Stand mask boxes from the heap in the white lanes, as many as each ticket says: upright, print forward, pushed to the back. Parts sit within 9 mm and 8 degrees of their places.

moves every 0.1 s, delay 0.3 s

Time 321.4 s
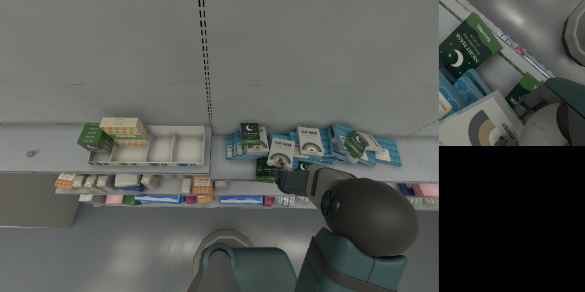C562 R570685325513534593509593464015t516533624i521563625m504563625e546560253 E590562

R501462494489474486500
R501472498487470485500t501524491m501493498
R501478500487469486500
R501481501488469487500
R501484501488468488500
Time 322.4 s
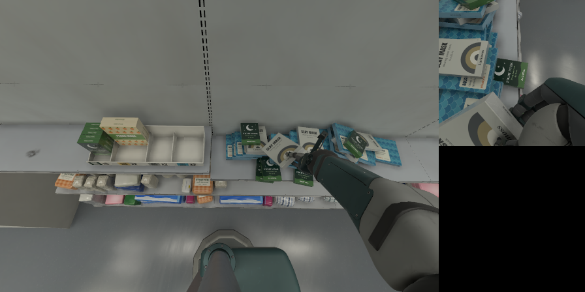C562 R568651317460570559574563477015t516533624i522563625m504563625e542539229 E590562

R498491503490465494500
R497491503491465495500
R497492503492465496500
R496493503492465497500
R496494502492465498500
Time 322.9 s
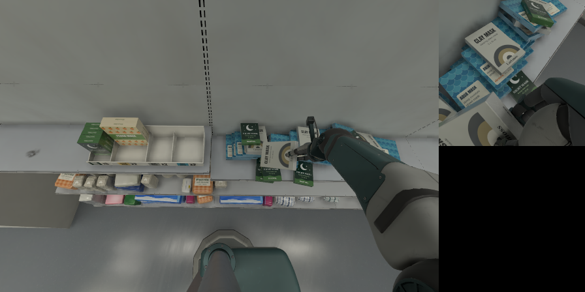C562 R567647317447584512584551519015t516533624i522563625m504563625e544541233 E590562

R496495502492464498500
R495496501493464499500
R494497500493465500500
R494497500493467501500
R496498500494470501500
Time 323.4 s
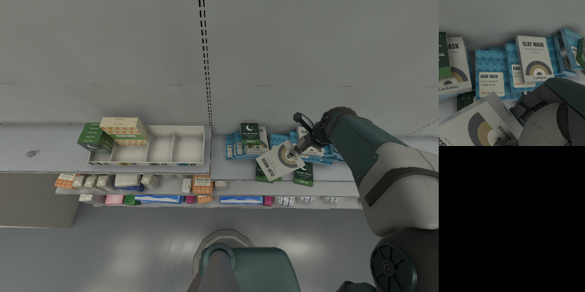C562 R566644316459585466559553561015t516533624i522563625m504563625e545546239 E590562

R498498500497482501500
R499499500499494500500
hold
hold
hold
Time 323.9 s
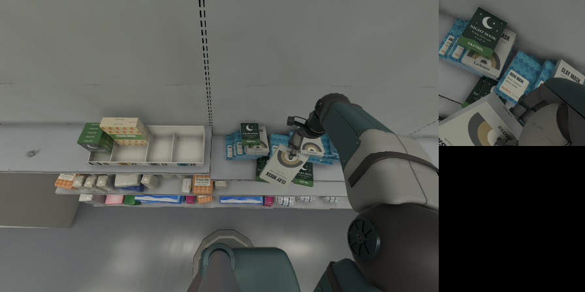C562 R565643315481580443525560576015t516533624i522563625m504563625e545550243 E590562

B497500500
B493500500
B488500500
B482500500
B476500500
